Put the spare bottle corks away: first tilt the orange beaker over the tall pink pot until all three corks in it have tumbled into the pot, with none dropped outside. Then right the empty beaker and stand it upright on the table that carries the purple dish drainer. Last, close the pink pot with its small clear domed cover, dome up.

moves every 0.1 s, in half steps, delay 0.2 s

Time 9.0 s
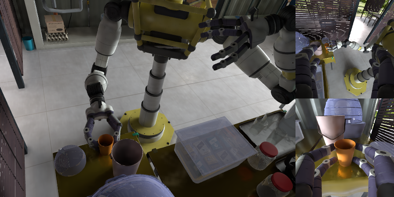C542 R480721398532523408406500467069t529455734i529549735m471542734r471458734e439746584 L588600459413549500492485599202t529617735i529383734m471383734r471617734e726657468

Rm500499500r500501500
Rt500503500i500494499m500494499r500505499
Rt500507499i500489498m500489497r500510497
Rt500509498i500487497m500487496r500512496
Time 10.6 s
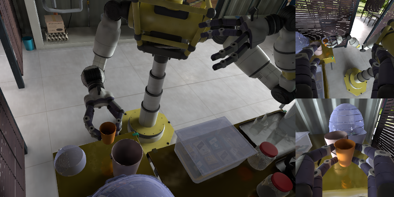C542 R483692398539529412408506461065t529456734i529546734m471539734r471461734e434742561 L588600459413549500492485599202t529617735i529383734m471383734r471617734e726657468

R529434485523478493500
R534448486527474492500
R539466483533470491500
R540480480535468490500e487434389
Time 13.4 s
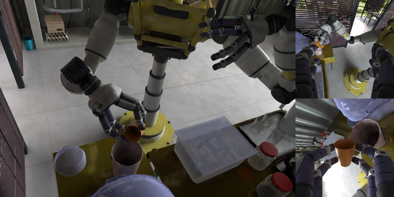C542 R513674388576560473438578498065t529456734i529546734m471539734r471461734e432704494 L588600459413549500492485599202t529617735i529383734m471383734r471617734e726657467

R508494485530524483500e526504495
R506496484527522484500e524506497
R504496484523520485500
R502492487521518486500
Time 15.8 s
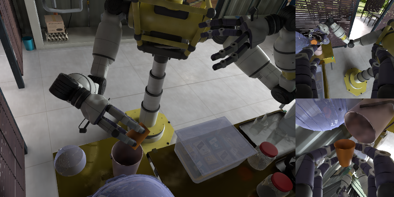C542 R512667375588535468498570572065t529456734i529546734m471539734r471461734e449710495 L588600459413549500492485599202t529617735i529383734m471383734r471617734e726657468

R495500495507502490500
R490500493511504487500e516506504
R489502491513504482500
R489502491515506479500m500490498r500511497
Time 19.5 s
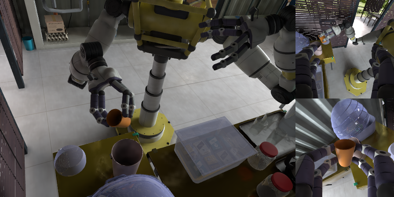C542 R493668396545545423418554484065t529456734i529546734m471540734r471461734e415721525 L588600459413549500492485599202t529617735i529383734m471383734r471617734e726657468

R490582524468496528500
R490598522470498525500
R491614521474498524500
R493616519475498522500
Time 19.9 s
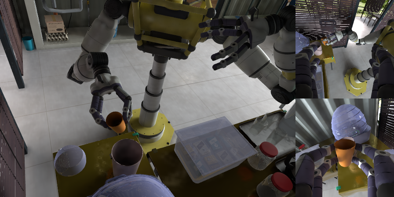C542 R491684400537535414408528472065t529456734i529546734m471540734r471461734e408728549 L588600459413549500492485599202t529617735i529383734m471383734r471617734e726657468

R492612517479498521500e507530619
R494600514482498516500e552544610
R493586510487500512500e579548596
R494578508490500509500e577538580
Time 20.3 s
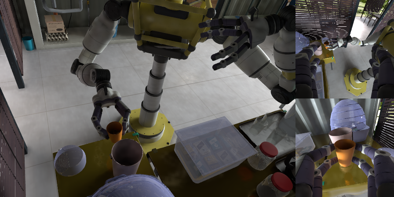C542 R489706404534526410406508467065t529456734i529546734m471540734r471461734e411735573 L588600459413549500492485599202t529617735i529383734m471383734r471617734e726657468

R495558505493502506500e564528557
R497544503497502503500e557522538
R500528500501502502500e550518523
R500518500e541514513
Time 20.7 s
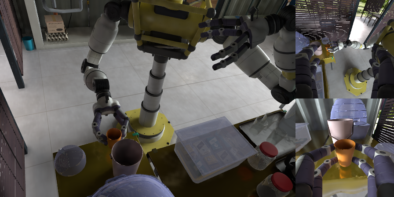C542 R489719405533522408406501466065t529456734i529546734m471540734r471461734e423741586 L588600459413549500492485599202t529617735i529383734m471383734r471617734e726657468

R500510500e534510509
Re529510506
R499502498501502502500
hold
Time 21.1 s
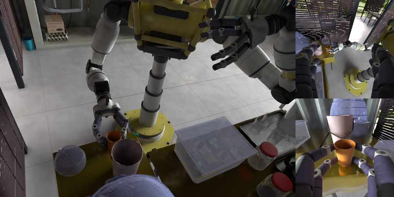C542 R489721405533522408406501466065t529456734i529546734m471540734r471461734e430743588 L588600459413549500492485599202t529617735i529383734m471383734r471617734e726657468

hold
R500498500e513504502
R500494500e522506504
R500486500e525508499
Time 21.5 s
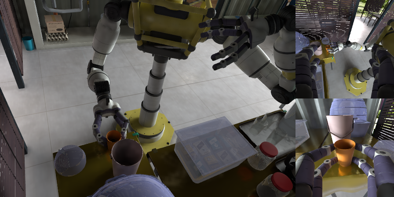C542 R488721405532523408406500467065t529456734i529546734m471540734r471461734e432744589 L588600459413549500492485599202t529617735i529383734m471383734r471617734e726657468

R500476500e523508493
R502460499502500499500e513504480
R503444497504498499500e500500465
R505428495506494498500e486494444
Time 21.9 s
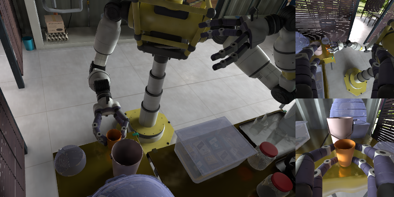C542 R489716405532523408406501467065t529456734i529546734m471540734r471461734e436745587 L588600459413549500492485599202t529617735i529383734m471383734r471617734e726657468

R506416492508492498500
R509408489512490497500
R511406487515486496500e433466382
R514412484519482494500e423452370
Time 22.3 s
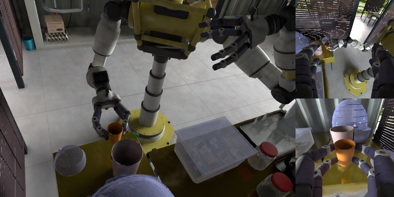C542 R490700404537528411407504463065t529456734i529546734m471540734r471461734e431743572 L588600459413549500492485599202t529617735i529383734m471383734r471617734e726657468

R515428481523480493500e436446371
R518438476527476492500e449440371
R521452473529472492500e458434375
R523462471532468489500e467432378
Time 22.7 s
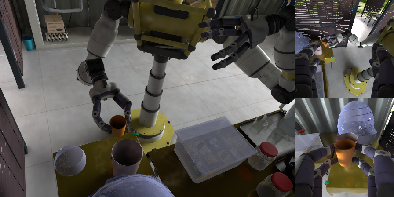C542 R494685401550539422413516452065t529456734i529546734m471540734r471461734e419733546 L588600459413549500492485599202t529617735i529383734m471383734r471617734e726657468

R523472471535468490500e482434385
R523474471533470491500
R523476471533472491500
R522478475529474492500
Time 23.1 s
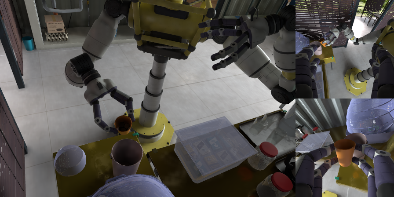C542 R500678396568549446428535440065t529456734i529546734m471540734r471461734e414719521 L588600459413549500492485599202t529617735i529383734m471383734r471617734e726657467

R519480478523480493500
R514486484517486495500
R509490489512490497500
R505494495
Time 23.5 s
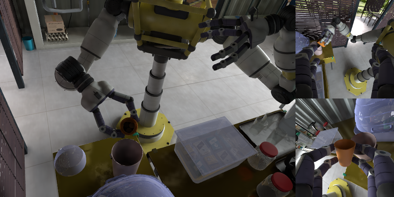C542 R504675392579553468441550437065t529456734i529546734m471540734r471461734e416707506 L588600459413549500492485599202t529617735i529383734m471383734r471617734e726657467

R503496497502500499500
hold
hold
hold
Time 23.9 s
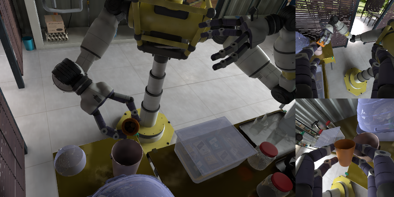C542 R505674392580553472443553437065t529456734i529546734m471540734r471461734e417705503 L588600459413549500492485599202t529617735i529383734m471383734r471617734e726657468

hold
R500500500502500499500
R502500499504502501500
R506500498510506499500
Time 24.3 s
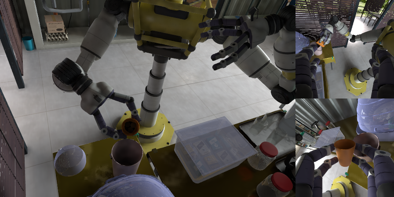C542 R505674392580553471442553438065t529456734i529546734m471540734r471461734e417705503 L588600459413549500492485599202t529617735i529383734m471383734r471617734e726657468

R510500499518512499500e513496488
R514502498527516499500e518494484
R517502495532522497500
R519500494536526496500
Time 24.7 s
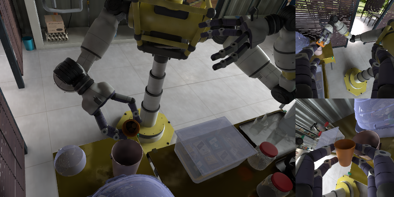C542 R507674391578556472439561450065t529456734i529546734m471540734r471461734e419705501 L588600459413549500492485599202t529617735i529383734m471383734r471617734e726657468

R521498492538526493500
R520494490537528491500t500508498r500510498e527494480
R517494487537528490500e530498483
R516494485536528488500e531500485
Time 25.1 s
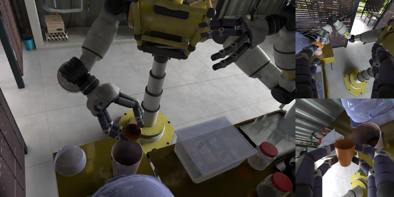C542 R511674390576559473435574482065t529456734i529546734m471540734r471461734e424703497 L588600459413549500492485599202t529617735i529383734m471383734r471617734e726657468

R514494484535528486500
R513492482535528484500
R509490481534528480500
R505490480533528478500
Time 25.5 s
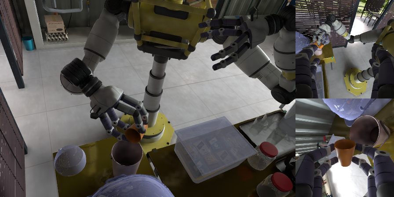C542 R514672386577558473444581516065t529456734i529546734m471540734r471461734e430703494 L588600459413549500492485599202t529617735i529383734m471383734r471617734e726657467

R503492480531526477500e532512501
R500492479530524475500e534514503
R498494480530522475500e529516506
R494494479532522472500e525518507
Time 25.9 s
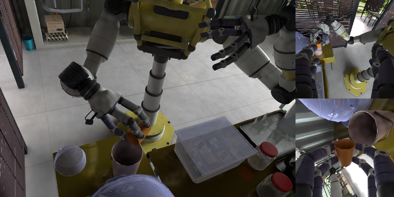C542 R515670382581551472465581546065t529456734i529546734m471540734r471461734e436705494 L588600459413549500492485599202t529617735i529383734m471383734r471617734e726657468

R492494479531520470500e528520511
R488496481529518469500
R486498481528516467500
R485500484527514465500
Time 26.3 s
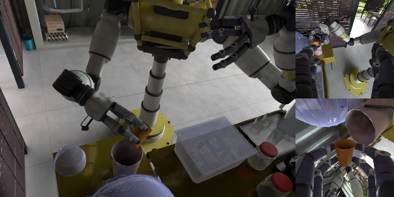C542 R513668377587539470490573568065t529456734i529546734m471540734r471461734e442708495 L588600459413549500492485599202t529617735i529383734m471383734r471617734e726657468

R485502484527514463500
R485506485527512463500e537528521
R486508487529508463500e541526519
R487512489527506463500
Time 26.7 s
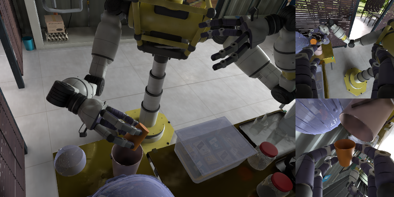C542 R510668374593521468515556582065t529456734i529546734m471540734r471461734e448713499 L588600459413549500492485599202t529617735i529383734m471383734r471617734e726657468

R487514489526504461500
R487516491525504464500
R491520492524502466500
R494516493519502472500
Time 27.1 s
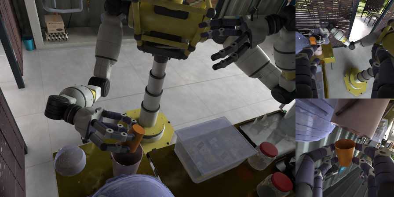C542 R507670372595501468530532590065t529456734i529546734m471540734r471461734e455718502 L588600459413549500492485599202t529617735i529383734m471383734r471617734e726657468

R495514495515500479500e528510511
R497508497509500487500
R499504498504500493500
hold
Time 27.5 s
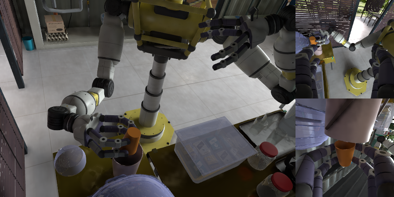C542 R506672370594488468534516593065t529456734i529546734m471540734r471461734e461720504 L588600459413549500492485599202t529617735i529383734m471383734r471617734e726657467

hold
hold
R500442500
R498382501e494472466
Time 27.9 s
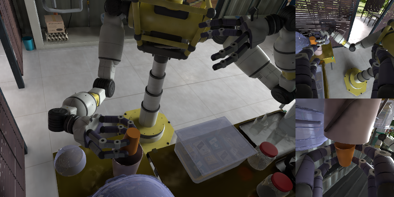C542 R506672370594487467534515593065t529456734i529546734m471540734r471461734e461720505 L588600459413549500492485599202t529617735i529383734m471383734r471617734e726657468

R501340502501500502500e492454450
R502370501e490458457
R499518498e500506506
R498654499e512548551
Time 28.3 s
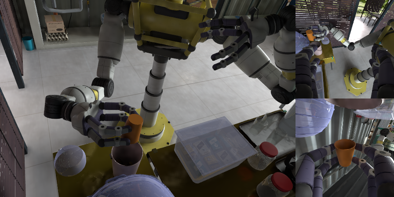C542 R506645370594488467535514593065t529456734i529546734m471540734r471461734e459712496 L588600459413549500492485599202t529617735i529383734m471383734r471617734e726657468

R496556499t500507499m500488497r500511497e514522521
R500384500e502466464
R509448504e493482483
R502622501e496534538
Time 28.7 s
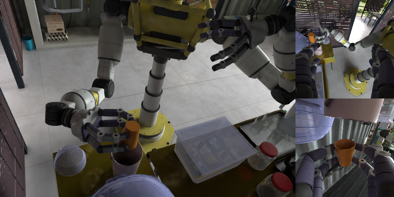C542 R505649370593484467535514593065t530456734i529546734m471539734r471461734e461714498 L587600459413549501493485599202t529617735i529383734m471383734r471617735e725657467

R490560495e504522522
R498384499e500466463
R510448507e493482483 L507496509
R504630501e497534540
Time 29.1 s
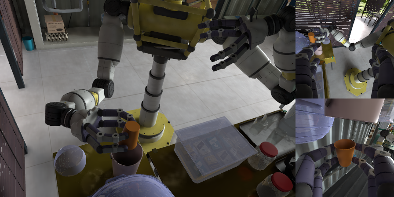C542 R505648370593484467535515593065t530456734i529546734m471539734r471461734e461714498 L587600459413549501493485599202t529617735i529383734m471383734r471617735e725657467

R490600495e506532534 L493504491
R498450501e502488485 L497500497
R508442506e495484483
R504564501e493514519 L503500503
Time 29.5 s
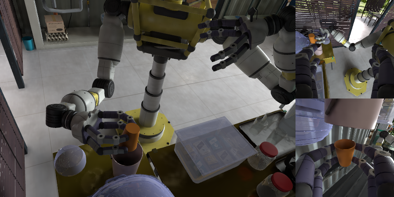C542 R505655370593484467535515593065t529456734i529546734m471539734r471461734e461716500 L587600459413549501493485599202t529617735i529383734m471383734r471617735e725657467

R492612494e501530533
R498574499e506520521 L495502497
R505528503
L504498501
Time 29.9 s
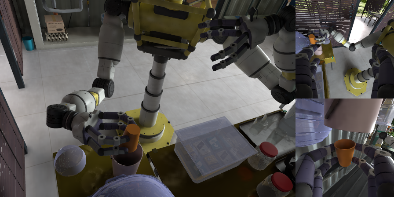C542 R505668370593486467535515593065t529456734i529546734m471539734r471461734e461720504 L587600459413549501493485599202t529617735i529383734m471383734r471617735e725657467

R498502499
hold
R498500501
hold
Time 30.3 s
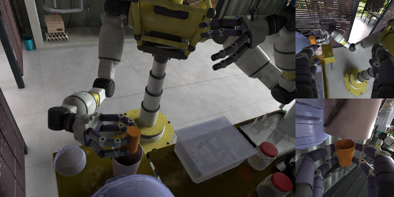C542 R506670370594487467535515593065t529456734i529546734m471539734r471461734e461720504 L588600459413549500492485599202t529617735i529383734m471383734r471617735e726657468

hold
R502500499
hold
hold
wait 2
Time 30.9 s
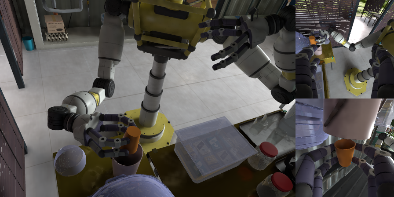C542 R506670370594488467535515593065t529456734i529546734m471539734r471461734e461720504 L588600459413549500492485599202t529617735i529383734m471383734r471617735e726657468

R499500502497500503500
R497496505492500509500
R494492508485500515500
R493490512479500521500
R492488515475500528500
R488484518466498535500e460486491
